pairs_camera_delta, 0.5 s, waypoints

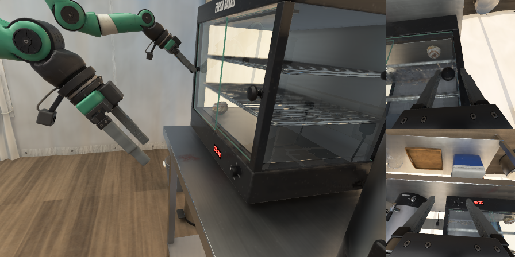R -101 38 444, 58 71 40, -20 -35 91, 80. L -6 -243 904, 69 59 42, -25 -35 91, 50. Camera 1237, 7 -94 -35

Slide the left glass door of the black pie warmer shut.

R: position x=+0 y=+0 z=+0 | L: position x=-24 y=+4 z=-9 rotation rx=+0.3 ry=+0.0 rz=-0.6 grip=+30
